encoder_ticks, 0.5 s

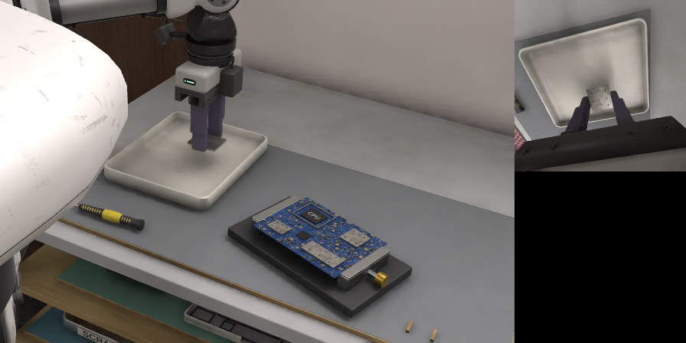R joints -53 107 83 96 73 95 45, 751 26 57, 0 0 -100, 100 1 0, 38. Torso joints 547. Camera -69 -409 562, 79 34 -52, 43 -90 7
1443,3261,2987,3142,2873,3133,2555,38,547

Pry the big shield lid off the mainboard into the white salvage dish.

1442,3256,2991,3142,2877,3129,2556,0,547
